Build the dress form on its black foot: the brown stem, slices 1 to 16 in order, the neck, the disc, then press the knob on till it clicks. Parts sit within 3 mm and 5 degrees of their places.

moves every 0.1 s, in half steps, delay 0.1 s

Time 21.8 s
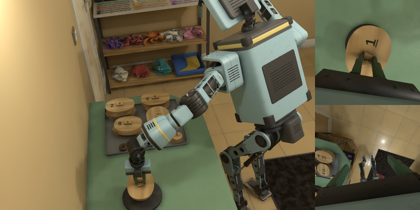C538 R555732769500600500579500561110e624711774 L452820520500600499600500505025e516735552

L499504499
L499508499499500499500
L500512500
L500514500
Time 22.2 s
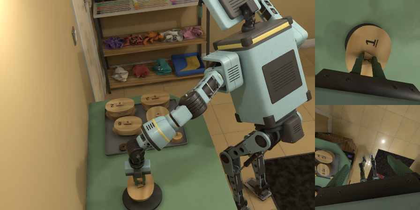C538 R555732769500600500579500561110e624711774 L452822520500600499600500505025e516736552

L500514500
L500514500
L500508500
hold
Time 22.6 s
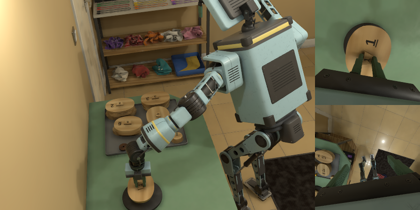C538 R555732769500600500579500561110e624711774 L452825520500600499600500505025e515738552

hold
L500502500500500500517
hold
hold
hold
